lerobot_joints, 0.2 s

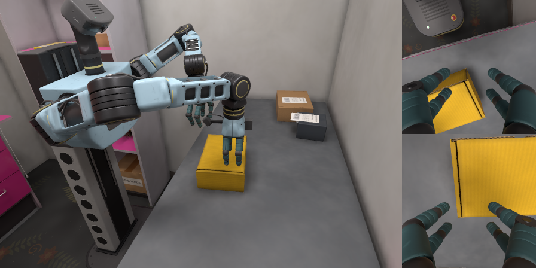R joints 114 18 -115 74 -63 80 137, 540 -84 912, 0 0 -100, -3 100 0, 58, tips 18 -37 131, 19 37 131, -19 38 131, -19 -37 131. L joints 124 40 -112 121 111 -82 -35, 382 127 922, 3 7 -100, 32 94 7, 57, tips 19 36 131, 19 -36 131, -19 -37 131, -19 37 131. Torso joints 583. Base. Camera 621 -690 1342, -25 83 -50, 97 25 -7
{"right_j1.pos": 114.3, "right_j2.pos": 18.0, "right_j3.pos": -115.4, "right_j4.pos": 74.5, "right_j5.pos": -63.0, "right_j6.pos": 80.4, "right_j7.pos": 137.3, "right_grip.pos": 52, "right_thumb_x.pos": 18.5, "right_thumb_y.pos": -37.3, "right_thumb_z.pos": 131.1, "right_index_x.pos": 18.6, "right_index_y.pos": 37.3, "right_index_z.pos": 131.1, "right_middle_x.pos": -18.6, "right_middle_y.pos": 37.5, "right_middle_z.pos": 131.0, "right_ring_x.pos": -18.6, "right_ring_y.pos": -36.9, "right_ring_z.pos": 131.3, "left_j1.pos": 124.4, "left_j2.pos": 40.0, "left_j3.pos": -111.8, "left_j4.pos": 121.0, "left_j5.pos": 110.6, "left_j6.pos": -82.1, "left_j7.pos": -34.6, "left_grip.pos": 51, "left_thumb_x.pos": 18.7, "left_thumb_y.pos": 36.5, "left_thumb_z.pos": 131.5, "left_index_x.pos": 18.6, "left_index_y.pos": -36.5, "left_index_z.pos": 131.3, "left_middle_x.pos": -18.6, "left_middle_y.pos": -37.3, "left_middle_z.pos": 131.2, "left_ring_x.pos": -18.6, "left_ring_y.pos": 36.8, "left_ring_z.pos": 130.9, "t1.pos": 583.3, "forward.pos": 0.0, "left.pos": 0.0, "turn_left.pos": 0.0}

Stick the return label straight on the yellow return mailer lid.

{"right_j1.pos": 113.1, "right_j2.pos": 18.9, "right_j3.pos": -113.6, "right_j4.pos": 74.7, "right_j5.pos": -64.7, "right_j6.pos": 81.5, "right_j7.pos": 120.1, "right_grip.pos": 32, "right_thumb_x.pos": 18.5, "right_thumb_y.pos": -25.3, "right_thumb_z.pos": 131.1, "right_index_x.pos": 18.6, "right_index_y.pos": 25.3, "right_index_z.pos": 131.1, "right_middle_x.pos": -18.6, "right_middle_y.pos": 25.5, "right_middle_z.pos": 131.0, "right_ring_x.pos": -18.6, "right_ring_y.pos": -24.9, "right_ring_z.pos": 131.3, "left_j1.pos": 124.8, "left_j2.pos": 41.1, "left_j3.pos": -114.8, "left_j4.pos": 120.1, "left_j5.pos": 101.4, "left_j6.pos": -81.4, "left_j7.pos": -43.7, "left_grip.pos": 30, "left_thumb_x.pos": 18.7, "left_thumb_y.pos": 24.5, "left_thumb_z.pos": 131.5, "left_index_x.pos": 18.6, "left_index_y.pos": -24.5, "left_index_z.pos": 131.3, "left_middle_x.pos": -18.6, "left_middle_y.pos": -25.3, "left_middle_z.pos": 131.2, "left_ring_x.pos": -18.6, "left_ring_y.pos": 24.8, "left_ring_z.pos": 130.9, "t1.pos": 582.7, "forward.pos": 0.0, "left.pos": 0.0, "turn_left.pos": 0.0}
